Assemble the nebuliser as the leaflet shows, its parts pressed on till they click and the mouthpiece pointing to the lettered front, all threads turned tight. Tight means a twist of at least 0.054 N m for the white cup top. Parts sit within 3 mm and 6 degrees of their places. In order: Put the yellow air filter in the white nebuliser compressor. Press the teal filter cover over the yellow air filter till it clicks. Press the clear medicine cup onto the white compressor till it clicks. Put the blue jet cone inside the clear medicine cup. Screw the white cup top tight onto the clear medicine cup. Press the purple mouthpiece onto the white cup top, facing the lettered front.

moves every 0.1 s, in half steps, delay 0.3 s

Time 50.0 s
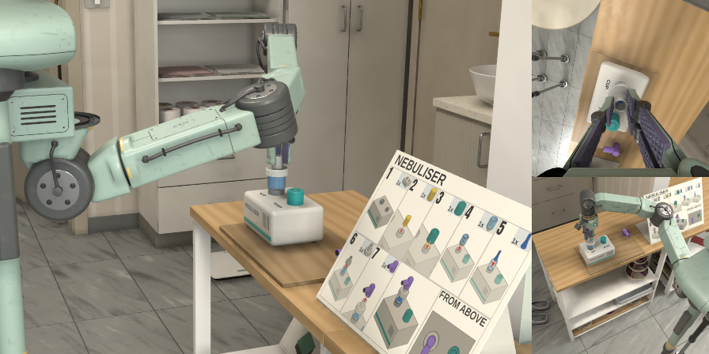C516 R509619712500600500585500552020e503579624

R502500501501614498500
R502500501501610498500
R502500501500612500500
R502500501500610500500
R502500501501612498500
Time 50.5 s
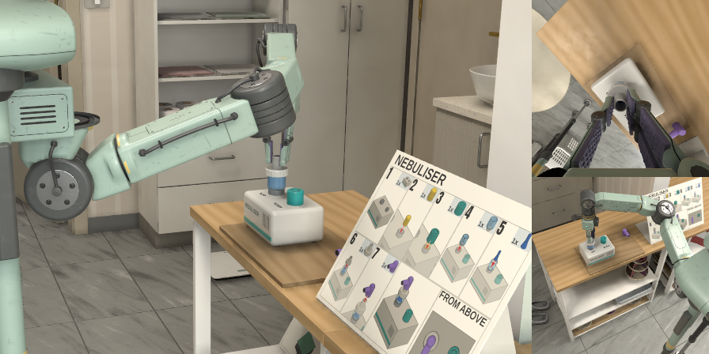C516 R509619712500600500590500456020e502574623

R503500499501612498500e498494496
R503500499500614500500
R503500499500612500500e498496499
R503500499498610499500e502506504
R503500499498610499500
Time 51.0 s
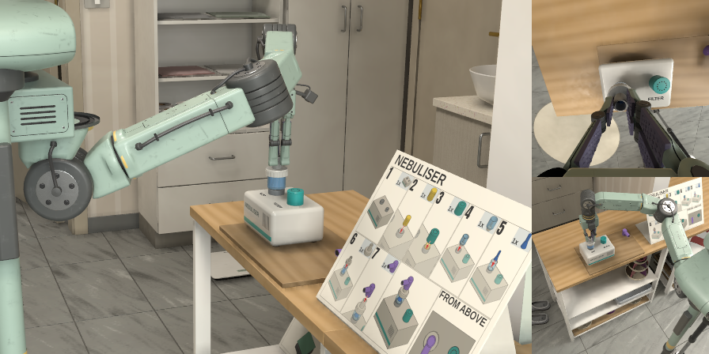C516 R509620712500600500508501400020e500570623

R501500498500608500500e497492498
R501500498500604500500e503506499
R501500498498594499500
R501500498498574499500
R501500498500554500500
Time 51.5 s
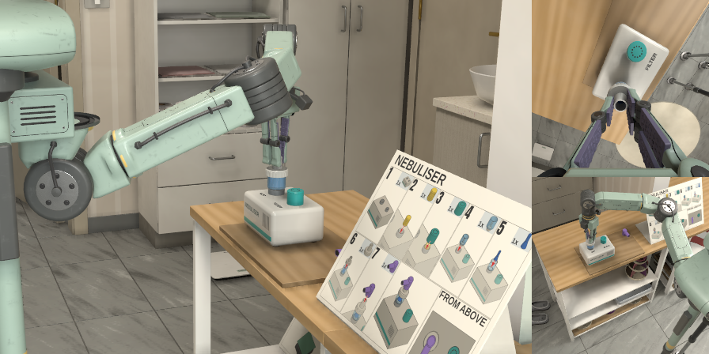C516 R509620712500600501426500433020e500570623

R501500498500532500500
R500500500500516500500
R500500500
hold
R500500500500502500500
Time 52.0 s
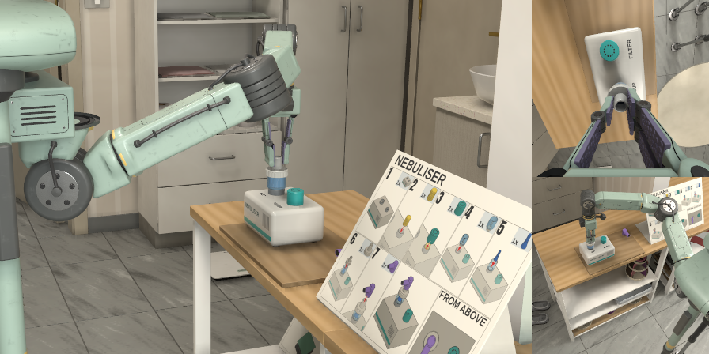C516 R510620712500600500402500479020e499568622

hold
hold
R500500500500500500510
hold
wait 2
R500498500500502500509
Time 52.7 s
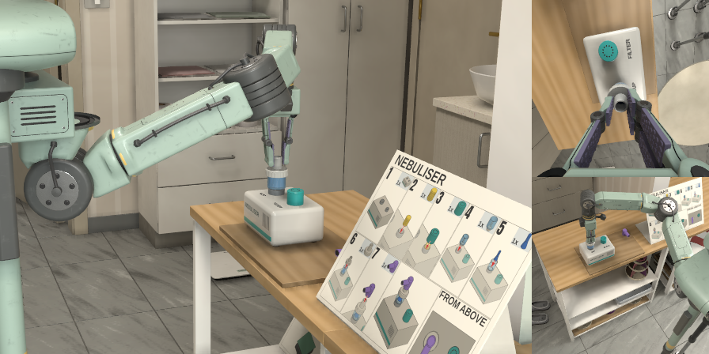C516 R510620712500600500402500480027e499568622

R500490500
R500478500500500500500
R502466497500496500500
R507462488500490500500
R522472471500478500500
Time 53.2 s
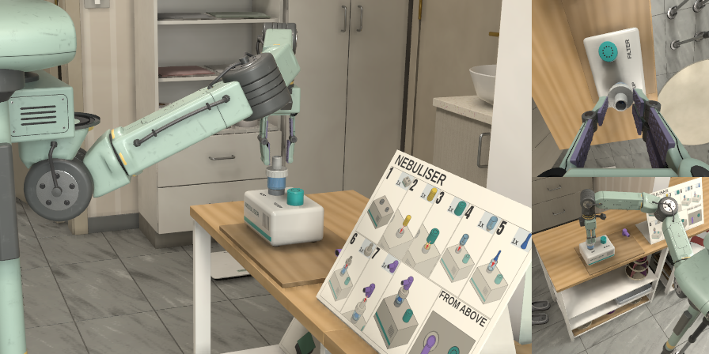C516 R510617712500600500402500481039e499567623

R538490453500464500500e513512463
R552514433499446502500
R558530423499430502500
R561540418500422500500
R561546418500420500500
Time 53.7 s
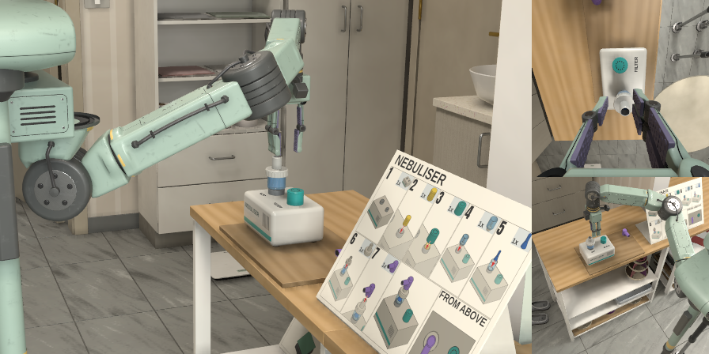C516 R517613702500600500411500455039e500569615

R560552420498420499500
R559554421498420499500
R561554422500420500500
R557554425500422500500
R554556430498424499500
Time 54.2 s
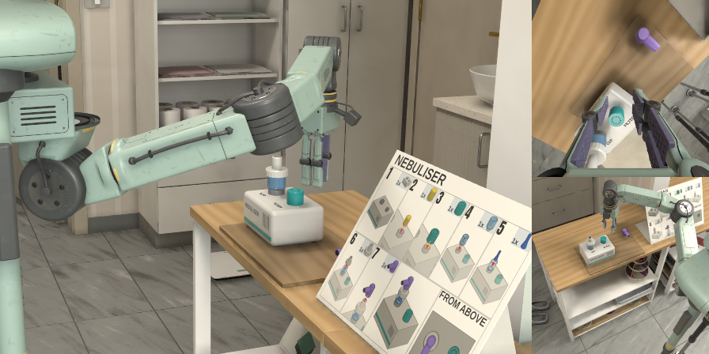C516 R533626680500600500464500407039e505580596

R552554433498428499500
R542546446500444500500
R531538456500462500500
R518528474498480499500
R510518487500492500500
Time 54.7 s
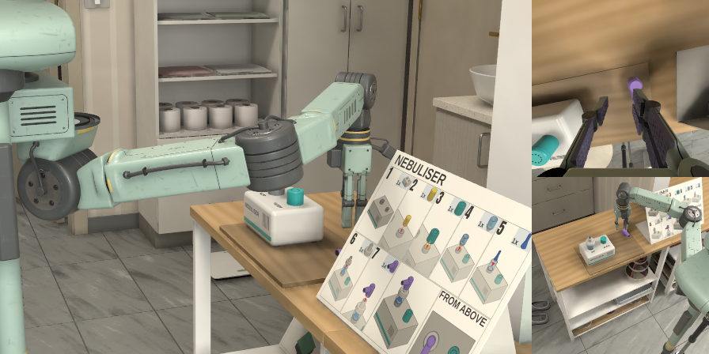C516 R547640662500600500527500404039e505591583

R505508496
hold
hold
hold
hold
